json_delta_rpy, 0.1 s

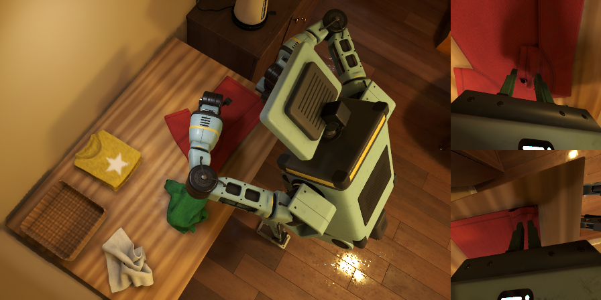R 413 -150 49, 0 0 -100, -100 1 0, 9. L 524 106 53, -8 4 -100, -88 47 9, 36. Base. Camera 233 669 1412, 13 -36 -92, -82 -56 10

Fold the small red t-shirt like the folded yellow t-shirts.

{"right": {"position": {"x": 0.1, "y": 0.3, "z": -6.7}}, "left": {"position": {"x": 0.3, "y": -0.2, "z": -7.9}}}
